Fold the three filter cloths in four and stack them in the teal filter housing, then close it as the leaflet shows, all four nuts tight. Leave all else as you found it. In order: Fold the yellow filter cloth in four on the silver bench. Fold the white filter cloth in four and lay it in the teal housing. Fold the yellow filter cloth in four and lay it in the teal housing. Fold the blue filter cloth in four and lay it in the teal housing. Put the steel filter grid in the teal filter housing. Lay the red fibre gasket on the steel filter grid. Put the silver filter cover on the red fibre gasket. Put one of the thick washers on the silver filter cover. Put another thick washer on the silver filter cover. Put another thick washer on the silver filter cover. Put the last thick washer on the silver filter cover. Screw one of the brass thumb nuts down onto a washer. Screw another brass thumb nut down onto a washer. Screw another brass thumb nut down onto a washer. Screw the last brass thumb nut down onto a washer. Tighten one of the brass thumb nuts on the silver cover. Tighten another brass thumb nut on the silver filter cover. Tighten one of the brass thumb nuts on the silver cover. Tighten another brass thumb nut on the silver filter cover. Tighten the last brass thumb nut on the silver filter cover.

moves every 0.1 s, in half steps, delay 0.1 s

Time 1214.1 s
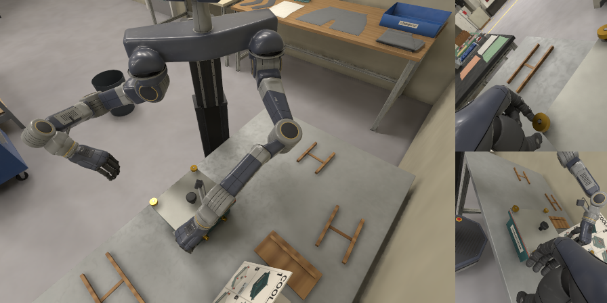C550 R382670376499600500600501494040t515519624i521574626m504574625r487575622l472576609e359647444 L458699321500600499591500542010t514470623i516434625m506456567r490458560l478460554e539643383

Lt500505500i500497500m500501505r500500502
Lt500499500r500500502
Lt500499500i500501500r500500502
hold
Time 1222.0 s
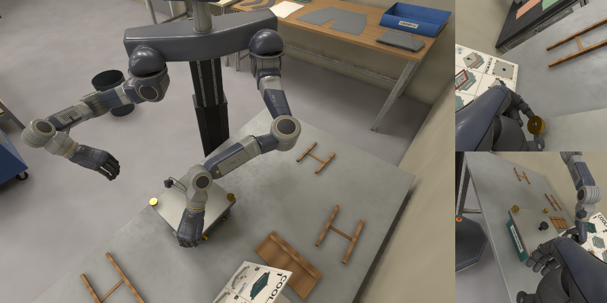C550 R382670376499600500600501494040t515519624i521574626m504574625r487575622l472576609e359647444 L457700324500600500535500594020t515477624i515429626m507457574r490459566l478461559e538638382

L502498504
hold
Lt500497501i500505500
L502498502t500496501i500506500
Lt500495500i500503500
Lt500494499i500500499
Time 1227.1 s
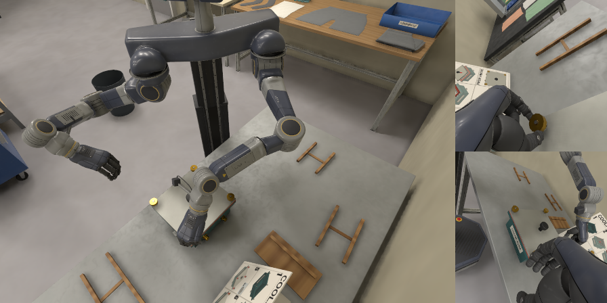C550 R383670376499600500600501494040t515519624i521574626m504574625r487575622l472576609e359647444 L458700323502600500551499586008t518468623i515434625m506456562r490457556l478458551e540639382

L467496521500514504500
L467496523502518504500e494498498
L465496525502518504500e494496498
L463496525502518504500
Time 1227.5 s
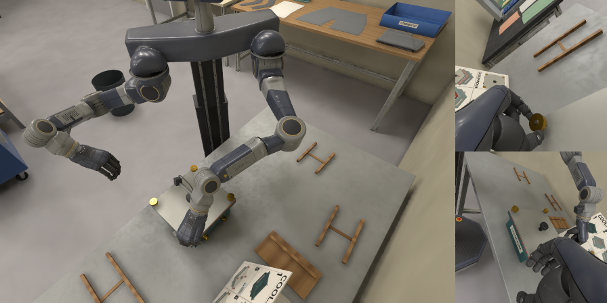C550 R383670376499600500600501494040t515519624i521574626m504574625r487575622l472576609e359647444 L458700323502600499556499583008t519467623i515434625m506456562r490457556l478458551e540638382

L463496527502516506500
L463496527502514506500
hold
hold
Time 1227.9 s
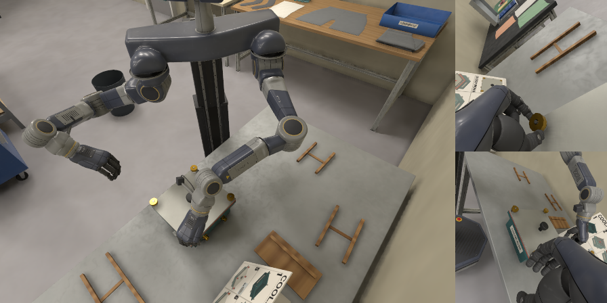C550 R383670376499600500600501494040t515519624i521574626m504574625r487575622l472576609e359647445 L458700323502600499559500580008t519467623i515433625m506456562r490457556l478458551e541638382

L461496530502512504500
L459496532502514504500
L457496534502516504500
L457496534502516506500
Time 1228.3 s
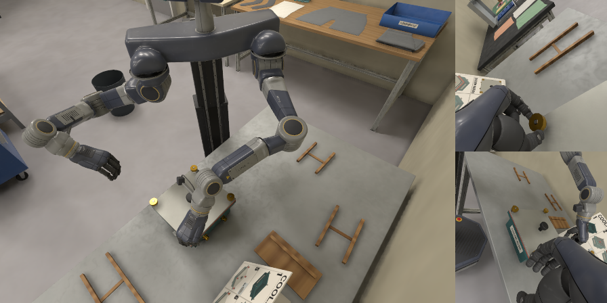C550 R383670376499600500600501494040t515519624i521574626m504574625r487575622l472576609e359647445 L458700324502600499562500579009t518467623i515432625m506456562r490457556l478458551e541638382

L475498521502510502500
L500500502t505473484i506528483
Lt506473485r499500500
Lt501509506i498490505m500501512r500503510l501503509
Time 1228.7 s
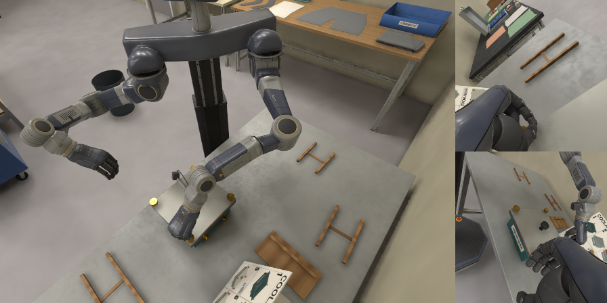C550 R381670377500600500600500493040t515519624i521574626m504574625r487575622l472576609e359647445 L451699328501600500567500575000t514455619i517447621m506456562r490457556l478458551e539639382

Lt501506505i498493504
Lt500504504i499497503r500502508
Lt499499502i500503501
Lt500501500i501505500
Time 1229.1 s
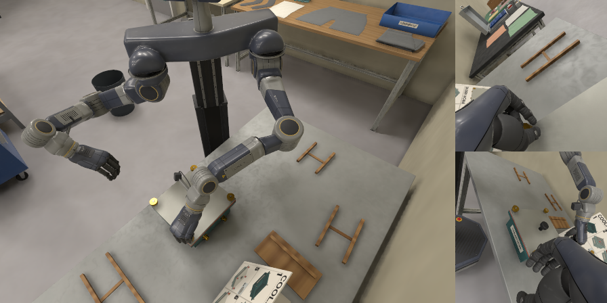C550 R382670376499600500600501494040t515519624i521574626m504574625r487575622l472576609e359647444 L453699327500600500566500575000t515460624i516441626m506457574r490460565l479461560e540639382

Lt500502500i501506500
Lt500494498i501508498
L502494502t500497499i500503499
L502488504t500508500i499491500
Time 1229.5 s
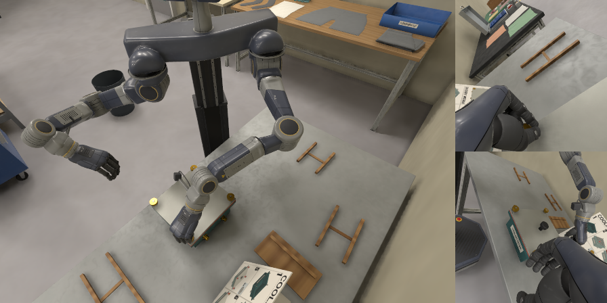C550 R382670376499600500600501494040t515519624i521574626m504574625r487575622l472576609e359647444 L453699327500600500567500575000t515459624i516448626m506457574r490460566l479461560e540639382

L502480504t500519500i499481500
L502474502t500520500i499480500
L506470502500498500500
L512470504500494500500t500506500
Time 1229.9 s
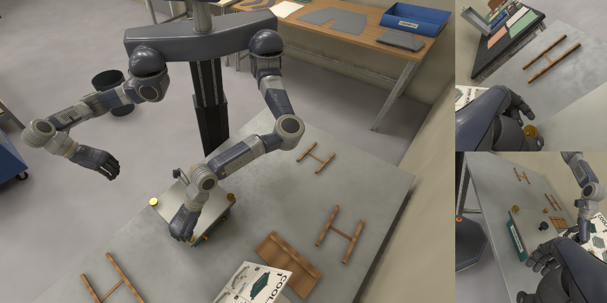C550 R382670376499600500600501494040t515519624i521574626m504574625r487575622l472576609e359647444 L453695327500600500566500575019t515477624i516429626m506456574r490460566l479461560e540637382

L514474503500492500500
L512482504500494502500
hold
L504496504
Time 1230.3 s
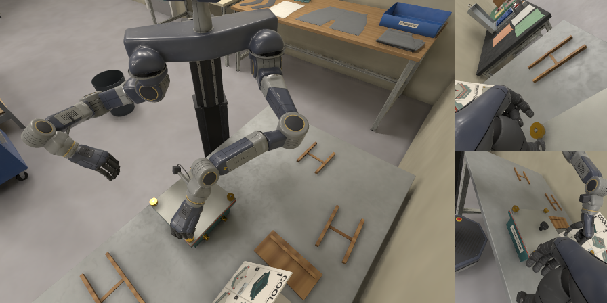C550 R382670376499600500600501494040t515519624i521574626m504574625r487575622l472576609e359647444 L455690328500600500563500578025t515480624i515426626m506456574r490460566l479461560e543635382

hold
hold
L502500500500492500500
L504500496500482500500
L508502492500474500500e490488496
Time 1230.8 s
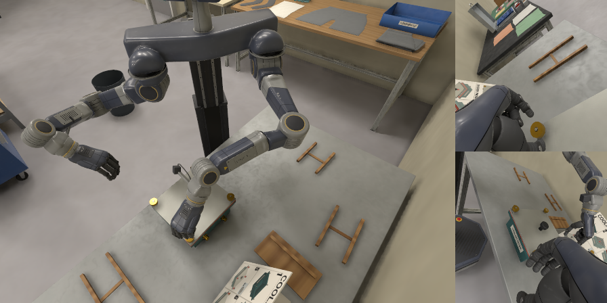C550 R382670376499600500600501494040t515519624i521574626m504574625r487575622l472576609e359647444 L455690328500600500561500579025t515480624i515426626m506456574r490460566l479461560e543635382

L510504490500470500500e484490495
L508506490498470500500
L508508492498472500500
L508512494500480498500
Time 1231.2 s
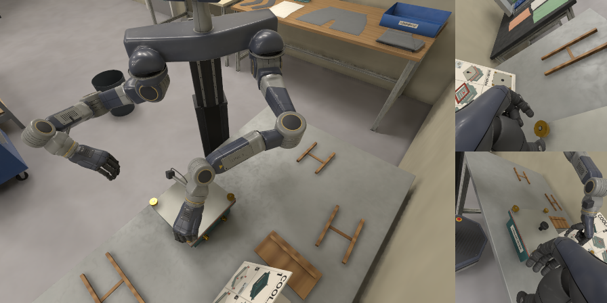C550 R382670376499600500600501494040t515519624i521574626m504574625r487575622l472576609e359647444 L456691325499600500546500589025t515480624i515426626m506456574r490460566l479461560e541634381

L504514498500490498500
L502516502500496500500
L502520502
L502520502
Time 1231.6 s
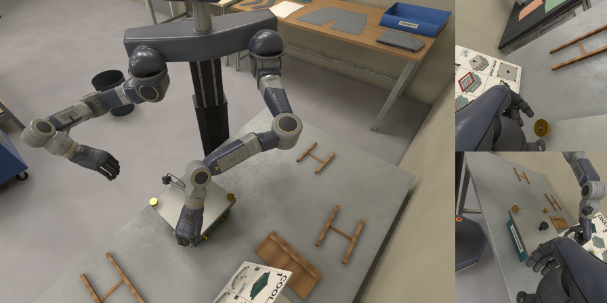C550 R382670376499600500600501494040t515519624i521574626m504574625r487575622l472576609e359647444 L457695324500600500534500594025t515480624i515426626m506456574r490460566l479461560e538635381

L502516504
L502512504
L502508502
L500504502
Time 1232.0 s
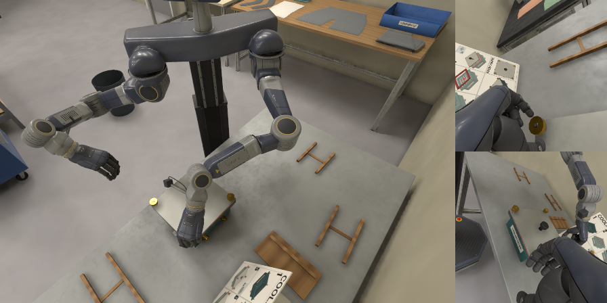C550 R382670376499600500600501494040t515519624i521574626m504574625r487575622l472576609e359647444 L457699324500600500534500594025t515480624i515426626m506456574r490460566l479461560e538638382

hold
hold
hold
Lt500494500i500506500
hold
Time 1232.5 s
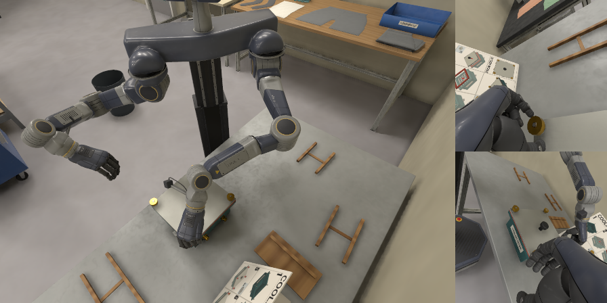C550 R382670376499600500600501494040t515519624i521574626m504574625r487575622l472576609e359647444 L457700324500600500534500594024t515480624i515426626m506456574r490460566l479461560e538638382

Lt500495500i500506500
Lt500496500i500506500
Lt500496500i500501500
Lt500496500
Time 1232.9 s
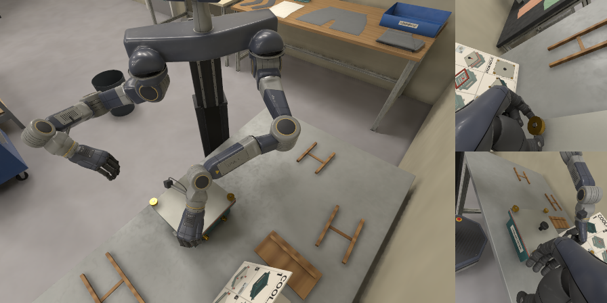C550 R382670376499600500600501494040t515519624i521574626m504574625r487575622l472576609e359647444 L457700324500600500534500594015t515474624i515432626m506457574r490460566l479461560e538638382

Lt500496500
Lt501490497i501514496m500500499r500500499l500499499
Lt502483494i503523493m500500497r500500497l501500497
Lt501487496i502519495l501500497
Lt501487496m500500497r500500497l501500497
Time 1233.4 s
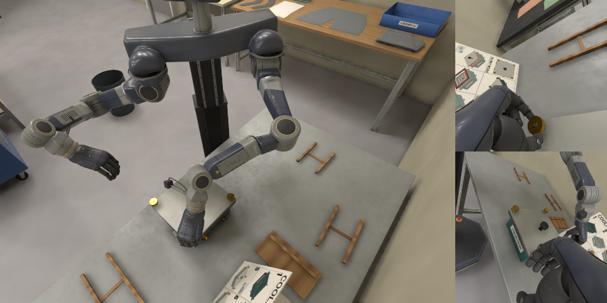C550 R382670376499600500600501494040t515519624i521574626m504574625r487575622l472576609e359647444 L457700323500600500534500594011t515471624i515434625m506456572r490460564l479461558e538638382

Lt501483495i503519494m500500497r500500497l501500497
Lt501484496i503518495m500500497
Lt501483495i503519494m500500497r500500497l500500498
Lt501480493i504523492m500500497l500500498
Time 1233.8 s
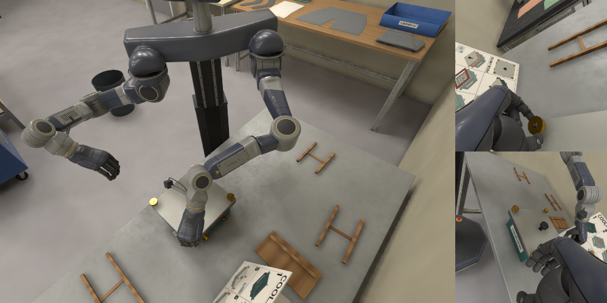C550 R382670376499600500600501494040t515519624i521574626m504574625r487575622l472576609e359647444 L457700323500600500534500594011t515471624i515434625m506456569r490460561l480461555e538638382

Lt502477491i505526490m500500497r500499497
Lt502474490i505529489m500500497l500499498
Lt502471488i505532486m500500497
Lt502470487i503534485m500499498r499499499
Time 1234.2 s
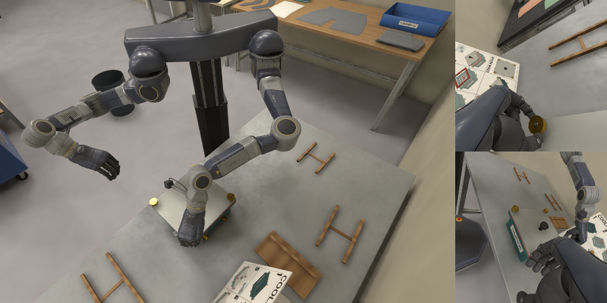C550 R382670376499600500600501494040t515519624i521574626m504574625r487575622l472576609e359647444 L458700323500600500533500594010t516470624i518434626m506456565r490460558l479461553e538638382

Lm500499498l500499499
Li505532485r500499499
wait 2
L496498504500506500500r500498499l500499500
L496496506500510500500
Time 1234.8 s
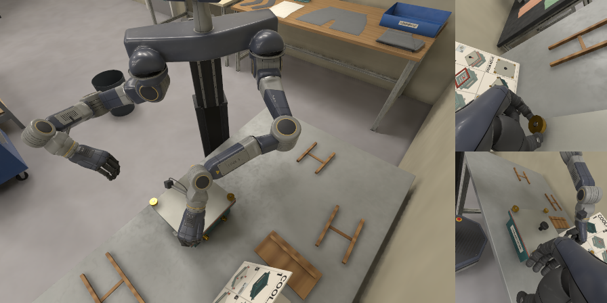C550 R382670376499600500600501494040t515519624i521574626m504574625r487575622l472576609e359647444 L458700323500600500533500594010t516469624i515435625m506455562r490458556l478459551e538638382

L494496506500512502500
L492498506500514502500
L492496508500514502500e502492498
L490496508500514502500e500494498
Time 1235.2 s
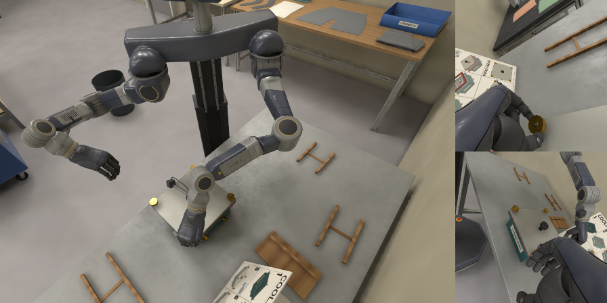C550 R382670376499600500600501494040t515519624i521574626m504574625r487575622l472576609e359647444 L458700323500600500540500592010t517470624i515435625m506455562r490457556l478458551e539638382

L488498508500514500500
L486496511500514502500
L486496511500510502500t499470487
hold
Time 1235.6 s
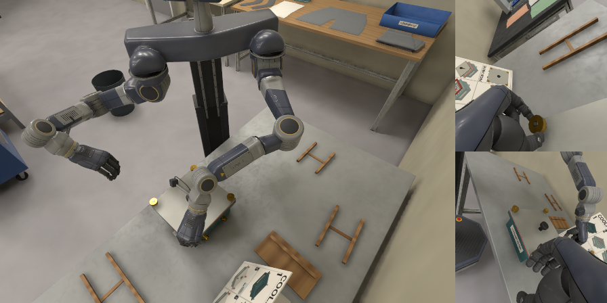C550 R382670376499600500600501494040t515519624i521574626m504574625r487575622l472576609e359647444 L458700323501600500547500588010t518470624i515435625m506455562r490457556l478458551e540638382

hold
Lt499465484i507537482
Lt500461480i508540478
Lt500460479i509541477
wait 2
L484496513500508502500
L482496513500512502500
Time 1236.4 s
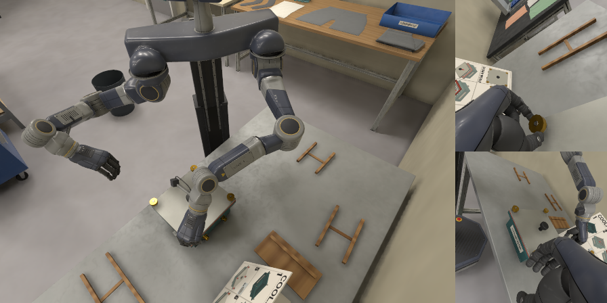C550 R383670376499600500600501494040t515519624i521574626m504574625r487575622l472576609e359647444 L458700323501600500548500588009t518469623i515435625m506455562r490457556l478458551e540638382

L481496515500514502500
L479496515500512504500t499461480i508542476
L479496517502512504500
L477496517502514502500
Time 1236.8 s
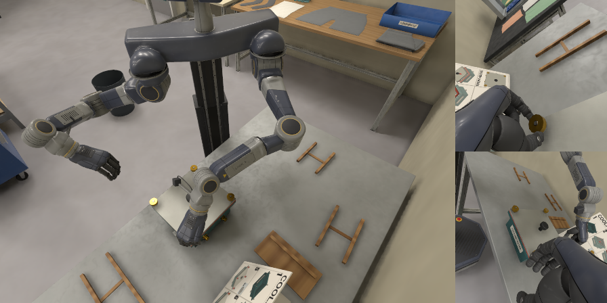C550 R383670376499600500600501494040t515519624i521574626m504574625r487575622l472576609e359647444 L458700323501600499553500585009t518469623i515434625m506455562r490457556l478458551e540638382

L475496519500514502500t503461479i509542477
L473496521500514504500
hold
hold
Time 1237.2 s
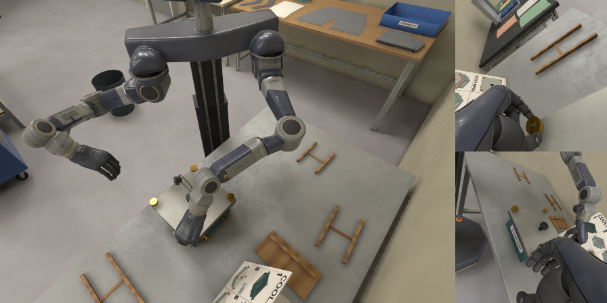C550 R383670376499600500600501494040t515519624i521574626m504574625r487575622l472576609e359647444 L456700324501600499558500581010t513469623i515433625m506455562r490457556l478458551e541638382

Lt509460479
hold
L486496511t509463481i508541479
L492496508t509469487i507534485
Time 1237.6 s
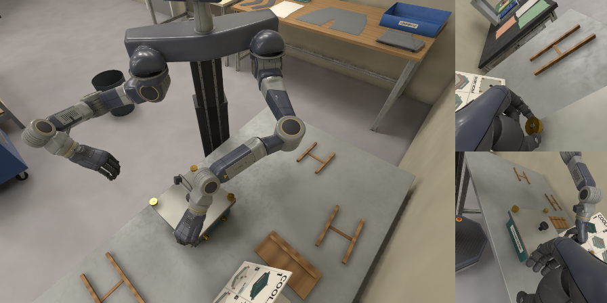C550 R383670376499600500600501494040t515519624i521574626m504574625r487575622l472576609e359647444 L456700324500600499558500581010t513469623i515433625m506455562r490457556l478458551e541638382

L498496506t508473489i505530488
L498498506t508476491i505527490
Lt506479493i503524492
L494498508t504480493i500523492
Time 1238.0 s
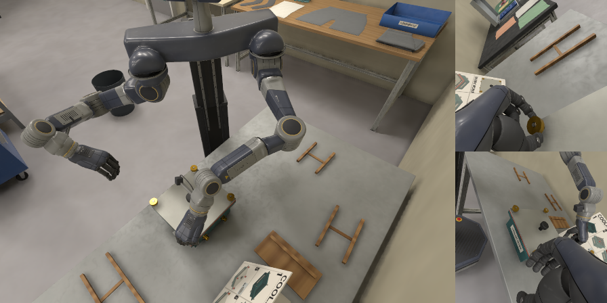C550 R382670376499600500600501494040t515519624i521574626m504574625r487575622l472576609e359647444 L457700324500600499559500581011t516470624i518433626m506455562r490457556l478458551e541639383

Lt505481494i502521493
L502498504500500500500t506482494i503520494
hold
L500498504
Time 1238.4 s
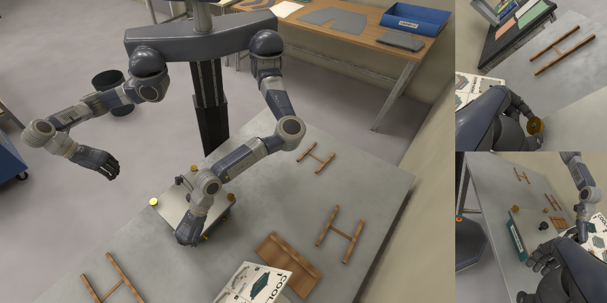C550 R382670376499600500600501494040t515519624i521574626m504574625r487575622l472576609e359647444 L457700324500600500559500581011t516470624i515433625m506455562r490457556l478458551e542639383

hold
L502498504
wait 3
Lt506482494i503519494
Lt503492498i501509498
Lt500501500i500499500
Lt500502500i500498500
Lt500503500i500498500
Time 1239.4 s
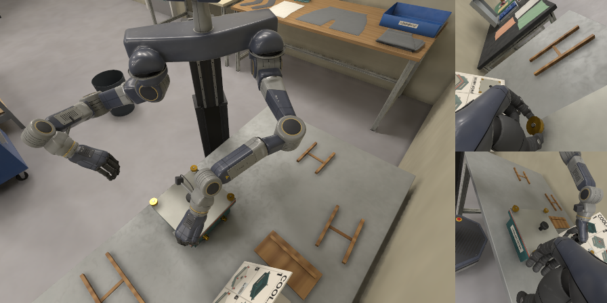C550 R382670376499600500600501494040t515519624i521574626m504574625r487575622l472576609e359647444 L457700324500600500559500581013t516472624i515432626m506455562r490457556l478458551e542639383

Lt500504500i500497500
Lt500507500i500494499m500501503r500502502l500501502
Li500495500m500501506r500501504l501502503
Lt499505501i500498500m500500507r500502507l501502506
